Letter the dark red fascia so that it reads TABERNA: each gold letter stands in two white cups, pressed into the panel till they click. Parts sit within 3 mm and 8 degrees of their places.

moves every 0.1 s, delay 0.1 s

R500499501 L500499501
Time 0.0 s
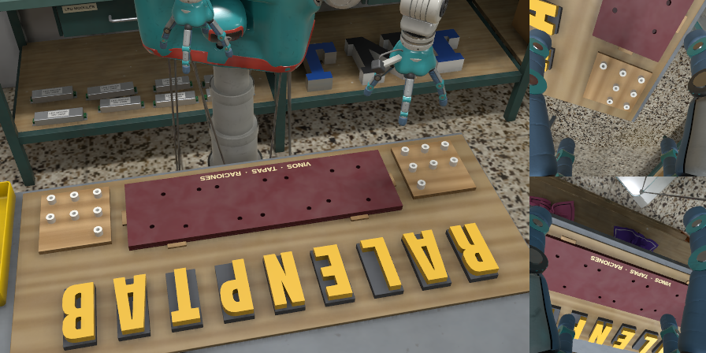C547 R463707541501600500598499480126t500427623i572500623m500572623r428500623e390662544 L567707501500600500402500521126t500573623i573500623m500427623r427500623e598646566

B500500504
B499500515
B497500530
L502498503 B496501544
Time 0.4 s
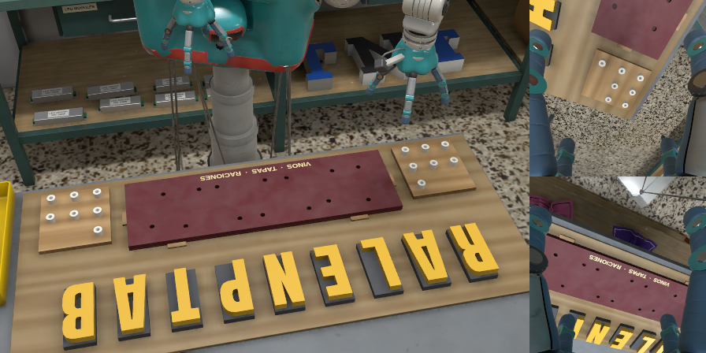C547 R465707541501600500599499484126t500427623i572500623m500572623r428500623e393662542 L571707505500600500401500517126t500573623i573500623m500427623r427500623e599646572

R502498502 L502498503 B496502554
B496504564
B495504571
L500499501 B495506574
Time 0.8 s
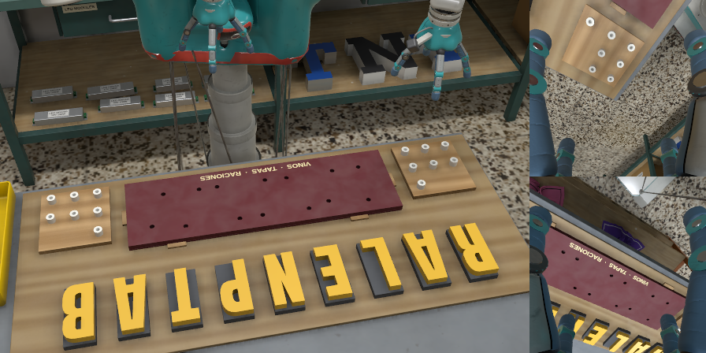C547 R477707542501600500600499502126t500427623i572500623m500572623r428500623e405662530 L588707526500600500400500500126t500573623i573500623m500427623r427500623e603646597

L500498502 B495508573
B495511570
B494512563
B495514553
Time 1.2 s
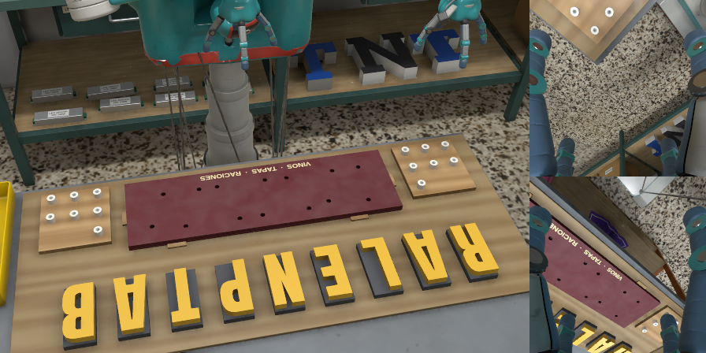C547 R489707546500600500598500521126t500427623i572500623m500572623r428500623e421662520 L601707551500600500402500480126t500573623i573500623m500427623r427500623e602647623

B496516541
B497517527
L500499498
hold
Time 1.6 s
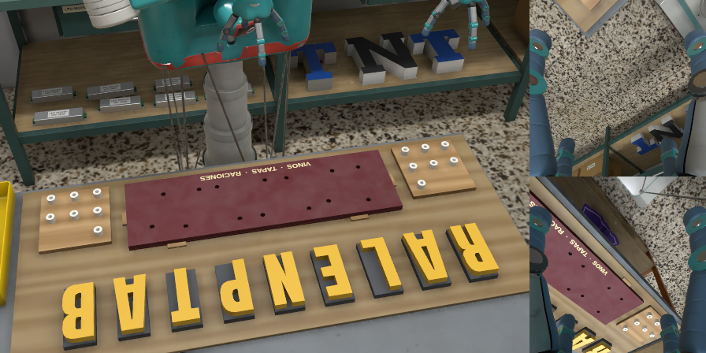C547 R493707547500600500596500528126t500427623i572500623m500572623r428500623e428662516 L605707561500600500404500473126t500573623i573500623m500427623r427500623e600646633

hold
hold
L500500500
hold
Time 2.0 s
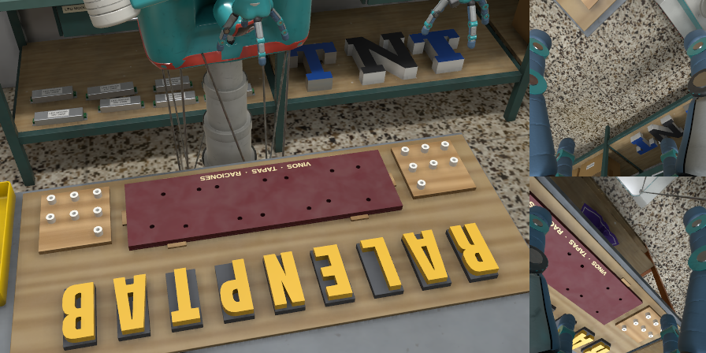C547 R493707548501600500596499528126t500427623i572500623m500572623r428500623e427662517 L604707562500600500404500473126t500573623i573500623m500427623r427500623e600646634

hold
hold
hold
hold
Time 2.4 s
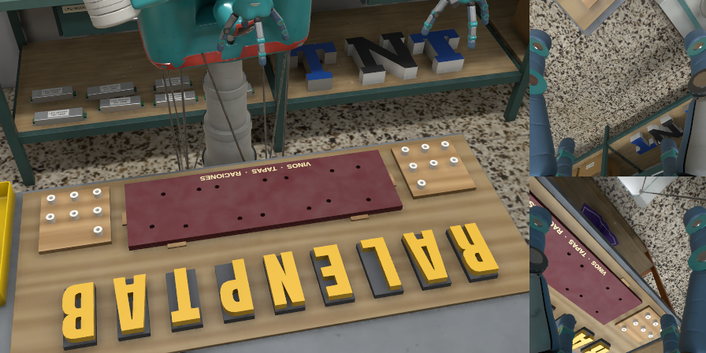C547 R493707548501600500596499529126t500427623i572500623m500572623r428500623e428662517 L604707562500600500404500473126t500573623i573500623m500427623r427500623e600646634

R493502497500501500500t500506500i494500500m500494500r506500500 L500502498500499500500t500494500i494500500m500506500r506500500 B500500500
R487506493500503500500t500512500i488500500m500488500r512500500 L500506496500498500500t500488500i488500500m500512500r512500500
R481508491500504500500t500511500i489500500m500489500r511500500 L500508496500498500500t500488500i488500500m500512500r512500500
R478509488500504500500t500509499i490500499m500490499r510500499 L500510493500498500500t500491500i489500500m500511500r511500500
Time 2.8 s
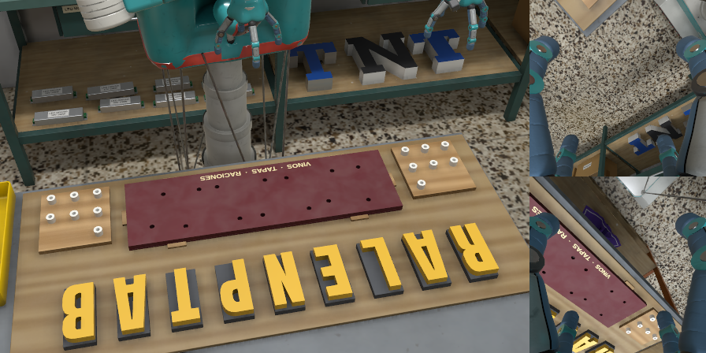C547 R488710546501600500597499525111t500438624i562500624m500562624r438500624e422664515 L604710561500600500405500470111t500562623i562500624m500438624r438500624e599646632

R477511486500503500500t500506499i490500499m500490499r510500499 L501511491t500494500i489500500m500511500r511500500
R477511487500503500500t500505500i489500500m500489500r511500500 L501511492499498500500t500495500i489500500m500511500r511500500
R477510488500503500500t500505500i488500500m500488500r512500500 L500511493499498500500t500495500i489500500m500511500r511500500
R477510488500503500500t500506500i488500500m500488500r512500500 L500511493500498500500t500494500i489500500m500511500r511500500e501503490
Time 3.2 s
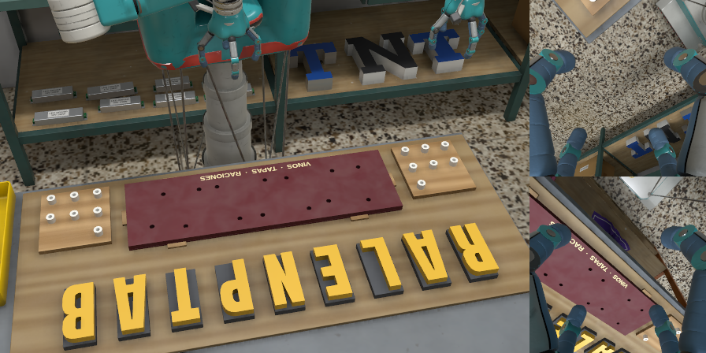C547 R478715539501600500598499521092t500445623i550500623m500550623r450500623e411668512 L605715557500600500405500468091t500555624i550500623m500450623r450500623e598645627

R477510487500504501500t500508500i488500500m500488500r512500500 L501511493500498499500t500493500i489500500m500511500r511500500e504506491
R477510487500504501500t500509500i488500500m500488500r512500500 L501511493500498499500t500492500i488500500m500512500r512500500e503504491
R477510488500503500500t500509500i488500500m500488500r512500500 L501511494500498500500t500491500i488500500m500512500r512500500
R477511488500503500500t500508500i488500500m500488500r512500500 L500511494499498500500t500491500i488500500m500512500r512500500e501504491
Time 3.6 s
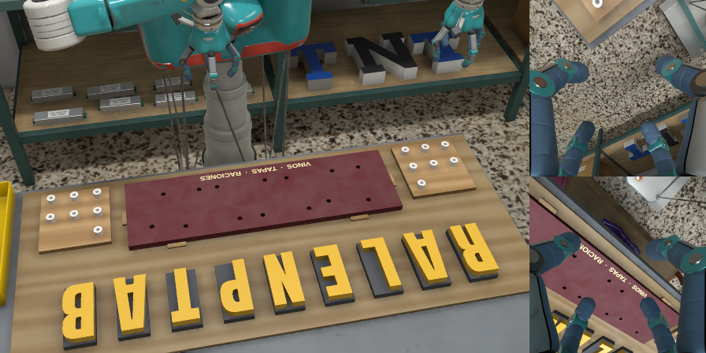C547 R468720533501600500599499515068t500455623i536500623m500536623r464500623e399672511 L605721554500600501406500465069t500546624i537500624m500463624r463500624e599647623

R477511487500503500500t500512500i488500500m500488500r512500500 L500511493499498500500t500489500i487500500m500513500r513500500e503507492
R478510487500503500500t500512500i488500500m500488500r512500500 L501511493500497500500t500488500i487500500m500513500r513500500e502506490
R478510488500503500500t500512500i495500500m500495500r505500500 L501511494500497500500t500487499i494500499m500506499r506500499
R477510488500503500500t500512500i494500500m500494500r506500500 L501510494t500487499i494500499m500506499r506500499e502505491
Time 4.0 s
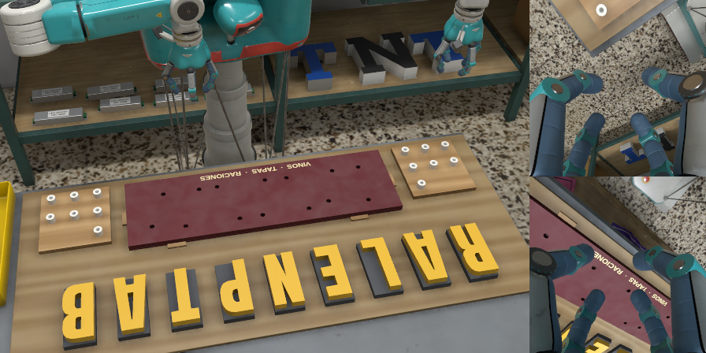C547 R458725527501600500599499510042t500469623i524500623m500524623r476500623e386676513 L605727550500600500408500461042t500532624i524500624m500476624r476500624e600649618

R477510488500503501500t500511500 L501510494500498500500t500494500e504508492
R478510487500503501500t500508497i484500494m500484494r516500494 L501512495500497500500t500491496i483500493m500517493r517500493
R478510487500504500500t500502500i498500500m500498500r502500500 L501512494t500498500i498500500m500502500r502500500
R477510487499504500500t500508497i488500495m500488495r512500495 L500510493499498500500t500497500
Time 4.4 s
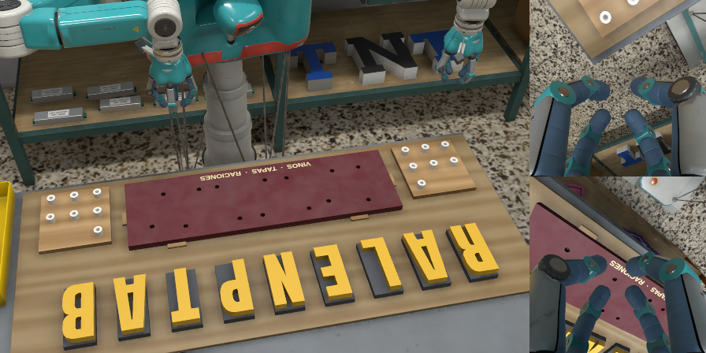C547 R449730520500600501600500505022t500479622i514500621m500514621r486500621e376679517 L606732547500600500409500459021t500521621i513500620m500487620r487500620e600651614

R477511488499503500500t500517492i480500487m500480487r520500487 L500510493499498500500t500499502
R477510488500503500500t500501500i501500500m500501500r499500500 L501511493500498500500t500497499i496500498m500504498r504500498
R477510488500503500500t500494504i512500505m500512505r488500505 L501511493500498500500t500485493i478500488m500522488r522500488
R477510487500503500500t500491505 L500511493500498500500t500499501i502500501m500498501r498500501
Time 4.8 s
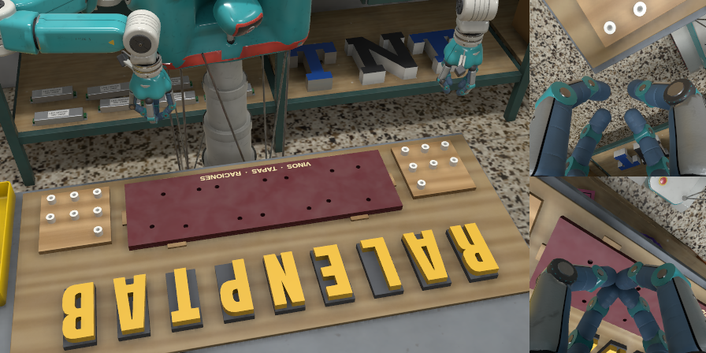C547 R438735514501600500600499500014t500484621i512500620m500512620r488500620e366681522 L606738543500600500410500456015t500517621i512500620m500488620r488500620e599653609

R478510487500503500500 L501511494500498500500
R478510488500504500500 L501511494499498500500
R477510488500504500500e484499513 L501511493499498500500t500503501
R477510487500503500500 L501511493500498499500
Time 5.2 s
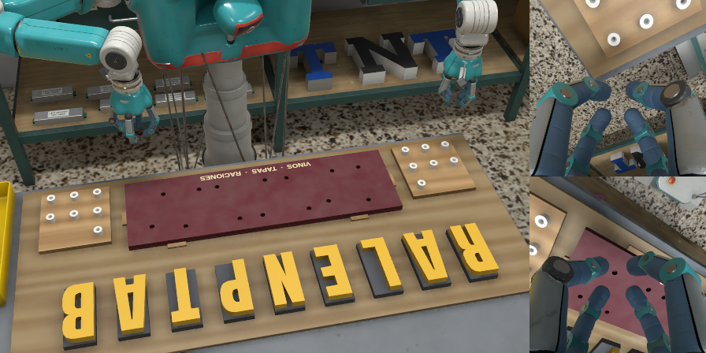C547 R428741508501600500600499495026t500480623i520500623m500520623r480500623e358682527 L607743540500600500412500453024t500519623i519500623m500481623r481500623e599655604

R477510487500503500500 L501511494500498499500e501509490
R477511487500503500500 L501511494500497500500e504512494
R477510488499503501500 L501512495e505514495
R478510488499504501500 L500512495500498500500e505514495
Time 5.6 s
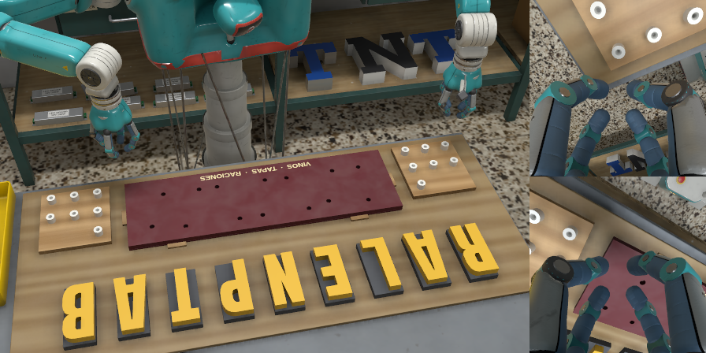C547 R418746502500600500600500490026t500480623i520500623m500520623r480500623e352683532 L607749537500600500414500450025t500520623i519500623m500481623r481500623e600660600

R478511488500504500500 L500511497499498500500e504511497
R479511488500503500500 L500507499e502506499
R487506494
hold
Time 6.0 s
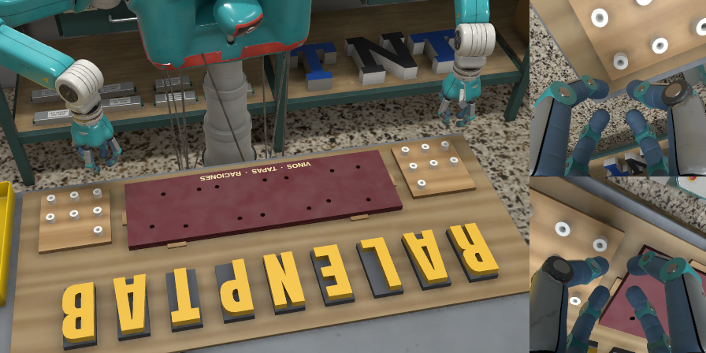C547 R410750497500600500599500486026t500480623i520500623m500520623r480500623e349684535 L607752536500600500414500448025t500520623i519500623m500481623r481500623e601663599

hold
hold
R500499500
hold
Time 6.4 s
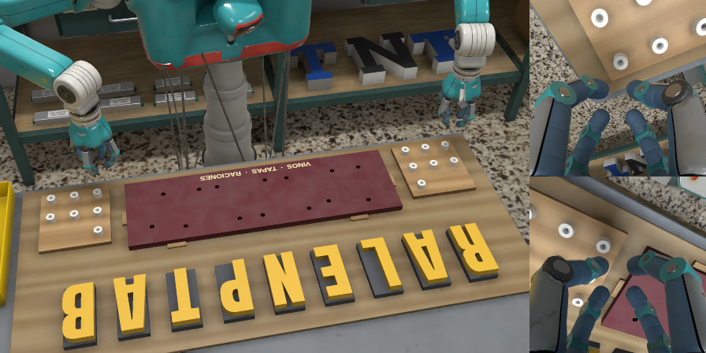C547 R410750497500600500599500486026t500480623i520500623m500520623r480500623e349684535 L607752536500600500414500448025t500520623i519500623m500481623r481500623e601663599

L500498501
L500497502
hold
hold
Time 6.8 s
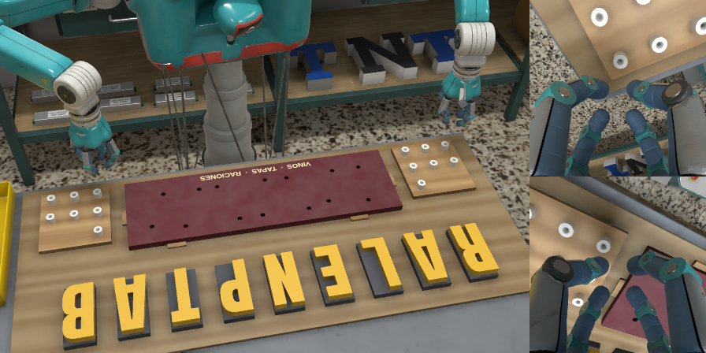C547 R410750497500600500599500486026t500480623i520500623m500520623r480500623e349684535 L607752536500600499414500448025t500520623i519500623m500481623r481500623e601662600

hold
L500499500500499500500
L501498501
L503496503500499499500
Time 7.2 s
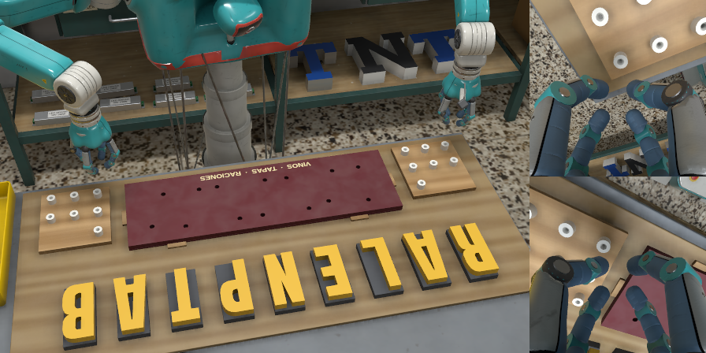C547 R410750497500600500599500486026t500480623i520500623m500520623r480500623e349684535 L607752536500600500415500448025t500520623i519500623m500481623r481500623e601662599

L506494505500498499500
L510492507499496499500
L514489509499495498500
R500498501 L516488511499494498500e501491511
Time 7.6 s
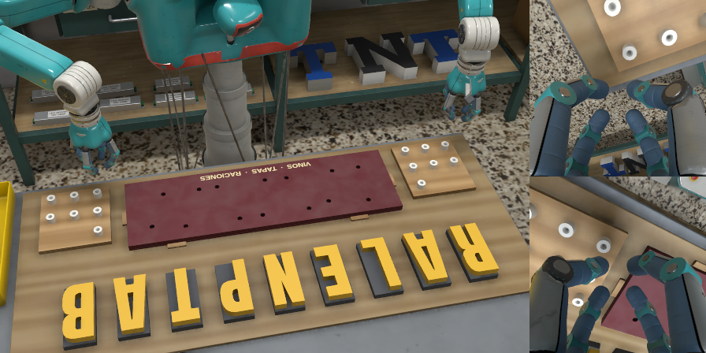C547 R410750497500600500599500486026t500480623i520500623m500520623r480500623e349684535 L612749539502600499418501443026t500520623i519500623m500481623r481500623e602661603

L518486514499493498500e501490513
L520485516498492498500e503491517
L522486520498490498500e504492521
L522486522498489498500e504493523
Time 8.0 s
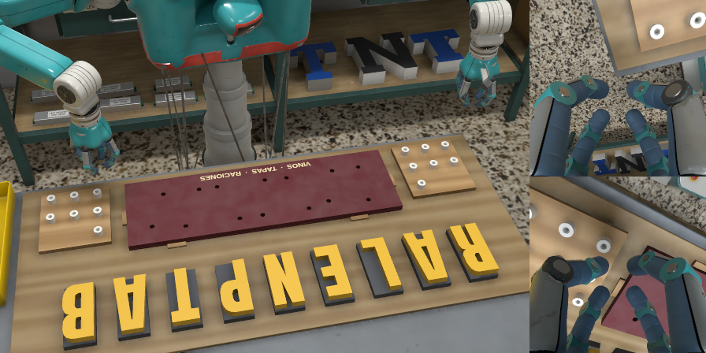C547 R410750497500600500599500486026t500480623i520500623m500520623r480500623e349684535 L621743546506600497426502433026t500520623i519500623m500481623r481500623e603657611

L521487524498488499500e505495525
L520489526498487500500e505496526
L518492528498487501500e506499527
L516496529497487502500e506502529
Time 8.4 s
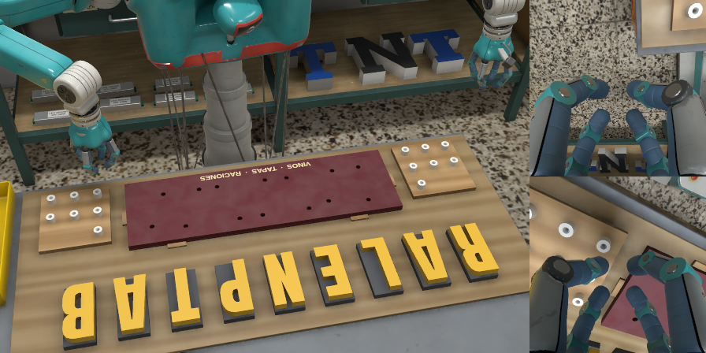C547 R410750497500600500599500486026t500480623i520500623m500520623r480500623e349684535 L630739557507600494440499420026t500520623i519500623m500481623r481500623e605655623

L513499528497488503500e506504528
L510502526497489505500e507508527
L508505523498490505500
L505509520498491505500
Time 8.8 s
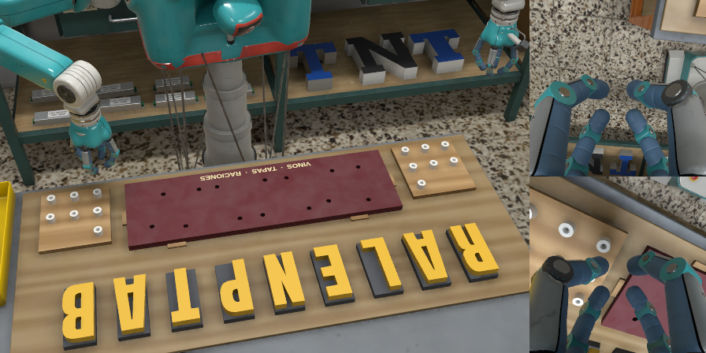C547 R410750497500600500599500486026t500480623i520500623m500520623r480500623e349684535 L634740568501600490455492411026t500520623i519500623m500481623r481500623e608659635

L503511517498493505500
L500512513499495506500e508520517
L498513509499498505500e509523514
L495516504499500505500
